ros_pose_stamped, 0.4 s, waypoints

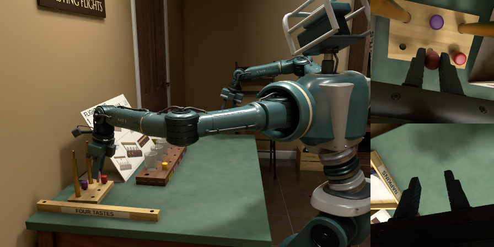R 623 -160 138, 24 18 -95, -78 -54 -30, 35. L 476 627 79, 20 15 -97, 65 -76 2, 20. Base. Camera -461 1009 488, 75 -62 -25, -64 -77 -3
right_pose: {position: {x: 0.6229, y: -0.1603, z: 0.1381}, orientation: {x: -0.876, y: 0.458, z: -0.066, w: 0.139}}
right_gripper: {position: 0.0350}
left_pose: {position: {x: 0.4761, y: 0.6270, z: 0.0791}, orientation: {x: -0.931, y: -0.342, z: -0.123, w: 0.037}}
left_gripper: {position: 0.0203}
base: {forward: 0.0000, left: 0.0000, turn_left: 0.000}

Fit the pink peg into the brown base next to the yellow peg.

left_pose: {position: {x: 0.4148, y: 0.5501, z: 0.0960}, orientation: {x: -0.931, y: -0.342, z: -0.123, w: 0.037}}
left_gripper: {position: 0.0003}
base: {forward: 0.0000, left: 0.0002, turn_left: 0.000}
